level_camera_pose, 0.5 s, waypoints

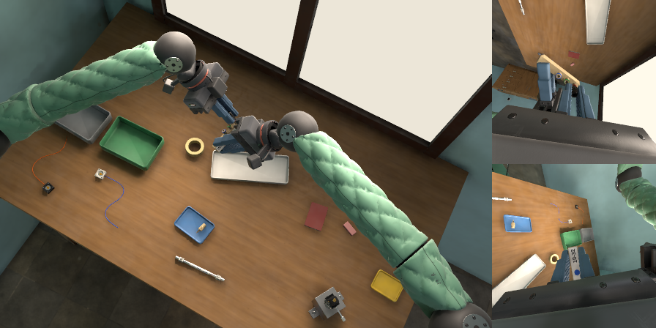R -9 1143 506, -77 62 11, -57 -76 30, 17. L 10 1105 566, 57 76 -30, 41 5 91, 11. Camera 1471, 4 93 37, 100 -4 0
R498786376423562511443424530017 L502776392557576470541505591011

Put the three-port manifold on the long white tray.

R498786376422562511443423530000 L502776392558576470581444514000
